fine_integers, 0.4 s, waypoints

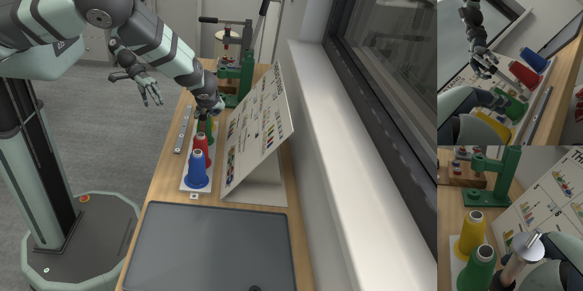R 498 0 918, -38 25 -89, 72 69 -12, 37, tips 12 15 104, 19 65 105, 5 64 105, -8 34 55. L 301 165 837, 36 -34 -87, -65 58 -49, 81, tips 13 11 103, 20 -89 104, 5 -89 105, -8 -34 56. Base. Camera 558 -787 1430, -1 78 -62, 100 6 7
49818,30,91762,-10822,-24424,-1021,3721,1244,1458,10441,1946,6454,10514,511,6424,10549,-840,3357,5511,30086,16529,83696,-11578,26094,-6936,8060,1263,1060,10321,1980,-8893,10430,532,-8946,10526,-831,-3373,5562,0,0,0

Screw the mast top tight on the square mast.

49774,71,91680,-727,-26797,1408,1718,1249,2615,10443,1945,5359,10515,509,5439,10553,-839,3360,5480,30108,16566,83682,-11580,26098,-6950,8060,1259,1026,10333,1987,-8897,10428,537,-8948,10526,-842,-3329,5559,-4,-6,1
